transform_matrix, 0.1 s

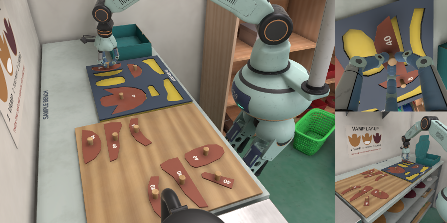R 584 -300 74, 5 -21 -98, -68 -72 12, 13, tips 0 -13 146, 13 8 146, -12 9 146. Base. Camera 640 859 621, -23 -78 -59, -96 28 -1
matrix: 0.727 -0.684 0.051 0.584 -0.662 -0.719 -0.211 -0.300 0.181 0.120 -0.976 0.074; gripper: 0.013; thumb: 0.000 -0.013 0.146; index: 0.013 0.008 0.146; middle: -0.012 0.009 0.146
base: 0.000 0.000 0.000

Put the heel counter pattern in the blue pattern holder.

matrix: 0.697 -0.716 0.039 0.581 -0.693 -0.687 -0.217 -0.315 0.183 0.124 -0.975 0.062; gripper: 0.000; thumb: 0.000 -0.003 0.141; index: 0.000 0.001 0.139; middle: 0.001 0.002 0.139
